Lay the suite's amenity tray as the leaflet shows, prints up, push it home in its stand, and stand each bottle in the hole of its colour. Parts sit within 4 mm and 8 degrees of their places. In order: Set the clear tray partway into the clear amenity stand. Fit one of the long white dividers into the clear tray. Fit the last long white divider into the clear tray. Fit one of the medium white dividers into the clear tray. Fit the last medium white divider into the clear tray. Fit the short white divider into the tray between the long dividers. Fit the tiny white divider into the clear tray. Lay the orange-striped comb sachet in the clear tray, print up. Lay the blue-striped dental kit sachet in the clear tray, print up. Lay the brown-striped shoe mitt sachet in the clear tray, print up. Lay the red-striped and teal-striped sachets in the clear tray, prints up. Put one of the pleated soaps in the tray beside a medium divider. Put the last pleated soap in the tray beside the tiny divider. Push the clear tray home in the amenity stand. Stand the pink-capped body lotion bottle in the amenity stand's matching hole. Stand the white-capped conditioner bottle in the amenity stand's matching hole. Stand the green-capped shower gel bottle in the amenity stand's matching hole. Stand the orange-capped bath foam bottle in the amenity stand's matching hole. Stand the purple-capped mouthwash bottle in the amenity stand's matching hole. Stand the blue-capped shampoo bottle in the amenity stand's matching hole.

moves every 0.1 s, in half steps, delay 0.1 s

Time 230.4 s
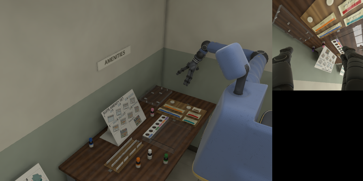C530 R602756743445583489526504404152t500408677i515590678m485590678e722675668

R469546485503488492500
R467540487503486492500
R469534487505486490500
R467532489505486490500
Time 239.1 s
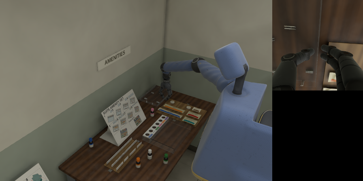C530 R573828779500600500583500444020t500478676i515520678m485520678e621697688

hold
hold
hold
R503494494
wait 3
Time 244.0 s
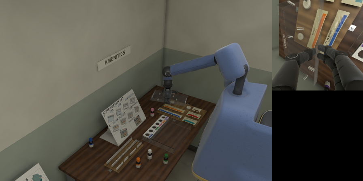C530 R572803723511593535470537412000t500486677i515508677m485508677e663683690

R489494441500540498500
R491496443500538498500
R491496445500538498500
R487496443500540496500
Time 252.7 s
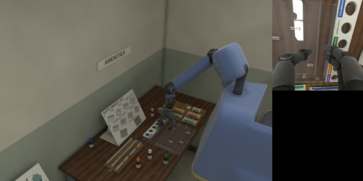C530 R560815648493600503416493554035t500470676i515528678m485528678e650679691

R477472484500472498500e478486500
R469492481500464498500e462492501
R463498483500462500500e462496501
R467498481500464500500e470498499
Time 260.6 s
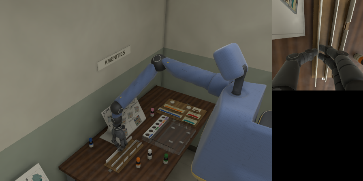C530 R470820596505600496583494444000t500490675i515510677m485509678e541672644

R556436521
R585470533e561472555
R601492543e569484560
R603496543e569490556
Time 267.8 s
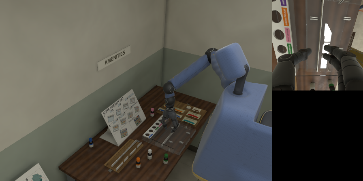C530 R565812639505600495583493445036t500470677i515529678m485528678e642679691

R396498451
R398496451
R398496449e390502476
R400496449e392498473
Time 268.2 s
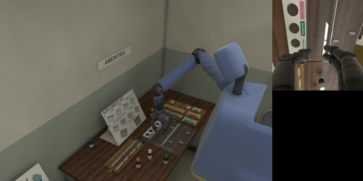C530 R540811628507600495583492445036t500470677i515529678m485528678e610679686

R398496451
R398496451
R398498451
R400498451502500502500
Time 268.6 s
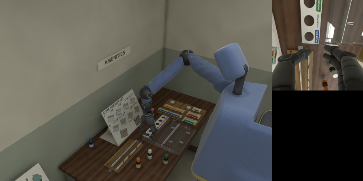C530 R518811617507600495583492445036t500470677i515529678m485528678e587680678

R398498451e406504452
R404498454
R411498456
R435506466
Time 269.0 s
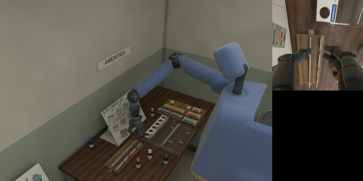C530 R497811608507600496583492445036t500470677i515529678m485528678e568681667

R460514478
R485518491
hold
hold
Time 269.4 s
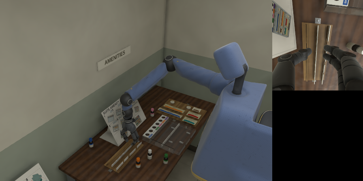C530 R489814604506600496583492445036t500470677i515529678m485528678e563683664

R500496498
hold
R493502489t500506500i500494500m500495500
R484510475
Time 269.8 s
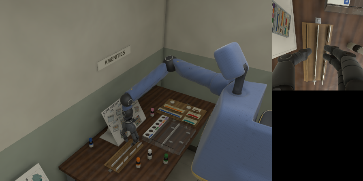C530 R489814604506600496583493445036t500470677i515529678m485528678e564683664

R476520458t500506500i500494500m500495500
R467530445502500500500t500506500i500494500m500495500
R465534443t500506500i500494500m500495500e448528455
R470534449t500506500i500494500m500495500e455524460
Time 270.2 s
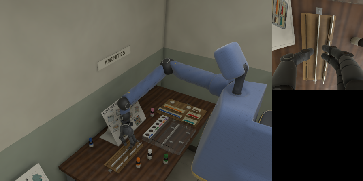C530 R484818597506600496583493445022t500477677i515522679m485523678e557687658

R481528466t500506500i500494500m500495500
R491524483t500505500i500494500m500495500
R499518494t500505500i500494500m500495500
Rt500505500i500494499m500495500
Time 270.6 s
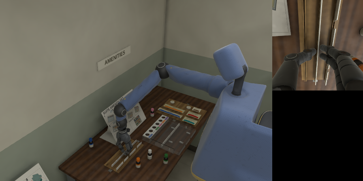C530 R479825590506600496583493445008t500485677i515514679m485517678e550692652

R500500498t500505500i500494499m500495500
Rt500501500i500499500m500495500
Ri500499499m500495500
Rt500509496i500492497m500495498
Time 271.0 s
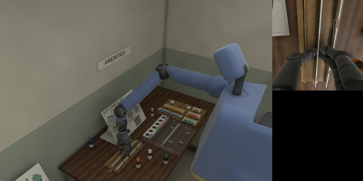C530 R479827590506600496583493445001t500488677i515512679m485511679e550693652

Rt500518492i500486494m500489495
Rt500523488i500481492m500484492
Rm500484492
Ri500481491
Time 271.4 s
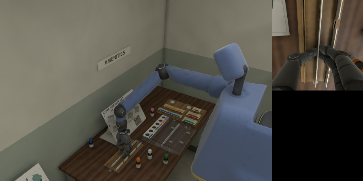C530 R479827590506600496583493445000t500491676i515510678m485510678e550693652

Rm500484492
R500488496
R500468496
R502442498
R508418501
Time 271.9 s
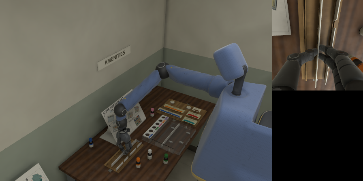C530 R479823590506600496583493445000t500491676i515510678m485510678e550691652

R531420511
R562444525
R585468539
R595482542e573482557
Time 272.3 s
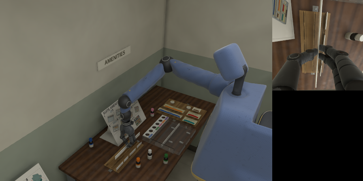C530 R490808595505600497583494445000t500491676i515510678m485510678e561681662

R597488542
R597490540
R597490540
R597488542
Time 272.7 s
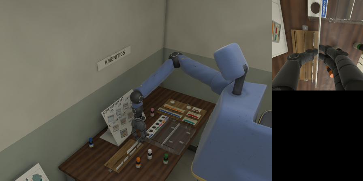C530 R511806605505600497583494445000t500491676i515510678m485510678e579679674

R597488542
R597490542
R595490540
R597492540500500496500e596486532
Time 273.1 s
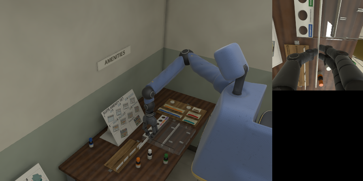C530 R531804614505600496583494445000t500491676i515510678m485510678e600678683

R597496536e598484530
R597498534
R600502533500500498500
R602508529
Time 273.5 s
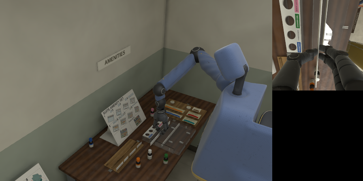C530 R550804622506600496583493445000t500491676i515510678m485510678e616676688

R600510527
R600512527e616510510
R598514525e614508506
R592514522e610506501
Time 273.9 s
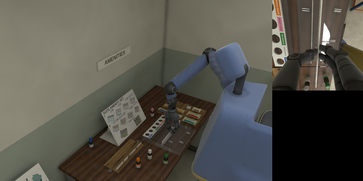C530 R574808629506600496583493445000t500491676i515510678m485510678e646678691

R573524518500500498500
R541536510
R516546501
R502540498
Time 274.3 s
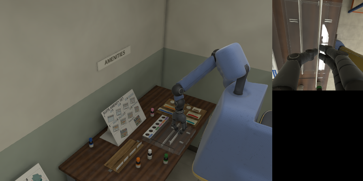C530 R584816632507600496583492445000t500491676i515510678m485510678e656682691

R500526498
hold
hold
hold
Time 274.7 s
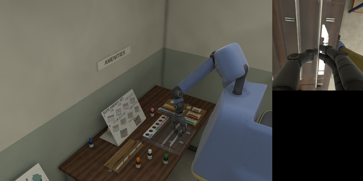C530 R584819632507600496583492445000t500491676i515510678m485510678e655684691

hold
R500502498502500500500
R500506500504500498500
R498504500504502498500
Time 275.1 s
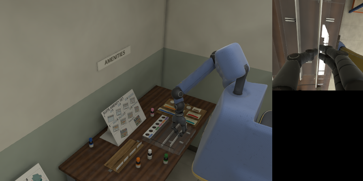C530 R585820632507600497583492445000t500491676i515510678m485510678e654685691

R496502500
R500500498
R504500496t500520490m500483492
R502500496
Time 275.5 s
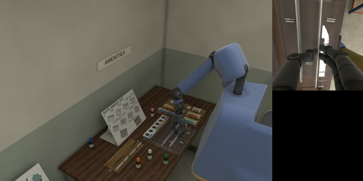C530 R584821633508600498582493444000t500491676i515510678m485510678e653685691

R496502498
R496502496
R501502492
R501500494
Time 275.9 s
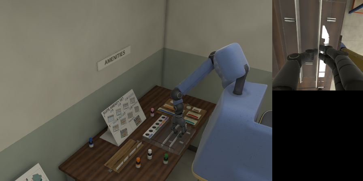C530 R584822632508600498583493444000t500491676i515510678m485510678e653686691

R498500496500498500500
R500500496498500500500
R503500494
R500500496
